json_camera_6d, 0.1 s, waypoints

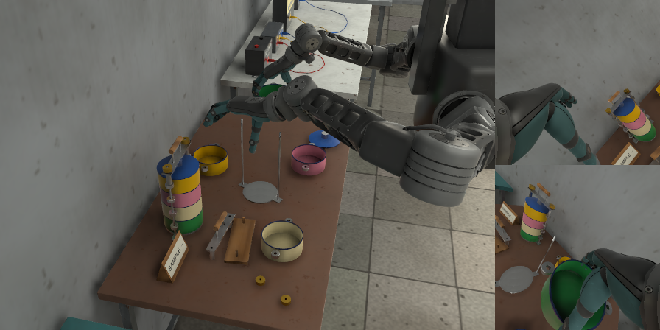R 94 -235 1767, 2 81 59, -100 3 -1, 96, tips 15 -20 119, 22 113 119, 4 113 122, -12 110 120. L -34 -73 1226, -40 68 62, 79 59 -14, 96, tips 15 12 123, 21 -106 124, 4 -106 125, -13 -107 122. Base. Camera 1125, -1 -81 -58
{"right": {"position": [0.094, -0.235, 1.767], "rotation": [0.028, 0.586, -0.810, -0.999, 0.033, -0.010], "gripper": 0.096, "thumb": [0.015, -0.020, 0.119], "index": [0.022, 0.113, 0.119], "middle": [0.004, 0.113, 0.122], "ring": [-0.012, 0.110, 0.120]}, "left": {"position": [-0.034, -0.073, 1.226], "rotation": [0.464, -0.429, 0.775, 0.791, 0.594, -0.144], "gripper": 0.096, "thumb": [0.015, 0.012, 0.123], "index": [0.021, -0.106, 0.124], "middle": [0.004, -0.106, 0.125], "ring": [-0.013, -0.107, 0.122]}, "base": [0.000, 0.000, 0.000]}

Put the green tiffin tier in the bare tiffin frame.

{"right": {"position": [0.079, -0.240, 1.711], "rotation": [0.294, 0.552, -0.781, -0.956, 0.180, -0.232], "gripper": 0.096, "thumb": [0.010, 0.013, 0.125], "index": [0.020, 0.089, 0.125], "middle": [0.005, 0.096, 0.125], "ring": [-0.011, 0.100, 0.123]}, "left": {"position": [-0.034, -0.074, 1.226], "rotation": [0.461, -0.433, 0.775, 0.794, 0.591, -0.142], "gripper": 0.096, "thumb": [0.015, 0.012, 0.123], "index": [0.021, -0.106, 0.124], "middle": [0.004, -0.106, 0.125], "ring": [-0.013, -0.107, 0.122]}, "base": [0.000, 0.000, 0.000]}
